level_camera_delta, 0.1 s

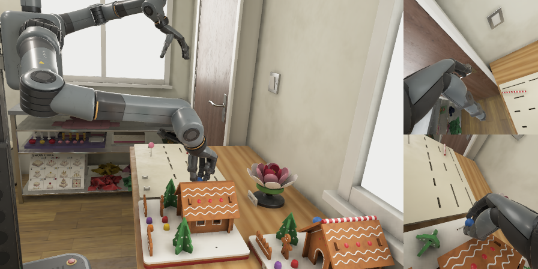R 22 416 898, -1 100 0, 54 0 84, 18, tips 17 29 123, 25 64 124, 6 63 125, -14 43 57. L -115 84 1462, 0 100 0, -89 0 -47, 96, tips 17 13 122, 29 -106 123, 6 -107 125, -18 -107 121. Base. Camera 513, 2 29 96, 100 -8 0

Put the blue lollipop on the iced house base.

R499503499500500500485t501508498i500497500m500494497r500500500 L500500500 B500500500
